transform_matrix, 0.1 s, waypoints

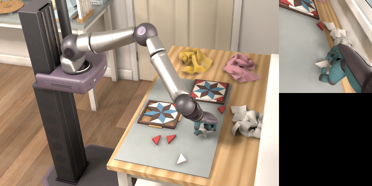R 681 -89 23, 0 0 -100, 64 77 0, 15, tips 17 25 107, 17 66 108, 6 44 68, -10 41 61, -22 40 55. Base. Camera 891 -1338 1123, -30 76 -57, 94 32 -7
matrix: -0.768 0.640 0.002 0.681 0.640 0.768 0.002 -0.089 0.000 0.003 -1.000 0.023; gripper: 0.015; thumb: 0.017 0.025 0.107; index: 0.017 0.066 0.108; middle: 0.006 0.044 0.068; ring: -0.010 0.041 0.061; little: -0.022 0.040 0.055
base: 0.000 0.000 0.000

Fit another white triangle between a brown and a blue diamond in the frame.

matrix: -0.768 0.640 0.001 0.604 0.640 0.768 0.002 -0.077 0.001 0.002 -1.000 0.045; gripper: 0.013; thumb: 0.017 0.027 0.106; index: 0.017 0.064 0.107; little: -0.021 0.040 0.055
